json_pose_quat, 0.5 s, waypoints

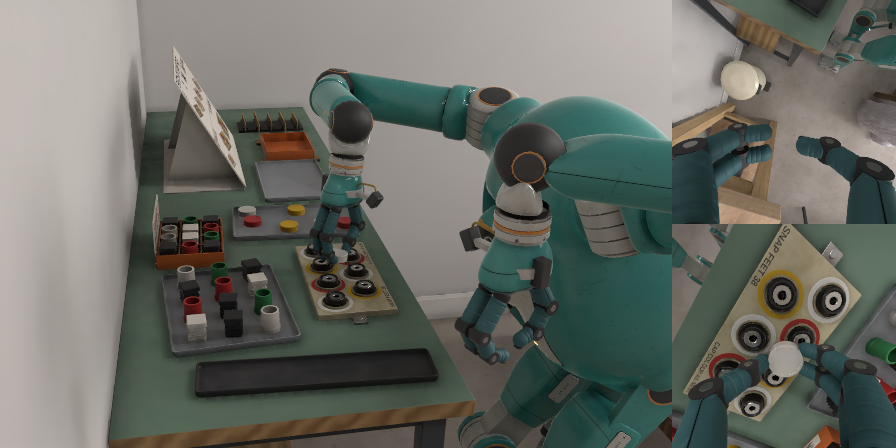R 418 -80 64, 10 8 -99, 78 62 12, 28, tips 0 -22 144, 12 23 146, -12 22 146. L 322 427 170, 0 0 -100, -93 -36 0, 22, tips 0 20 129, 12 -19 131, -12 -19 131. Base. Camera 665 1118 651, -18 -90 -40, -98 19 2
{"right": {"position": [0.418, -0.080, 0.064], "rotation": [0.027, 0.434, 0.899, 0.056], "gripper": 0.028, "thumb": [0.000, -0.022, 0.144], "index": [0.012, 0.023, 0.146], "middle": [-0.012, 0.022, 0.146]}, "left": {"position": [0.322, 0.427, 0.170], "rotation": [0.000, -0.825, 0.565, 0.002], "gripper": 0.022, "thumb": [0.000, 0.020, 0.129], "index": [0.012, -0.019, 0.131], "middle": [-0.012, -0.019, 0.131]}, "base": [0.000, 0.000, 0.000]}

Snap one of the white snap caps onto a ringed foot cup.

{"right": {"position": [0.429, 0.004, 0.051], "rotation": [0.033, 0.409, 0.910, 0.069], "gripper": 0.013, "thumb": [0.000, -0.004, 0.137], "index": [0.012, 0.006, 0.141], "middle": [-0.012, 0.007, 0.141]}, "left": {"gripper": 0.023, "thumb": [0.000, 0.020, 0.130], "index": [0.012, -0.020, 0.131]}}
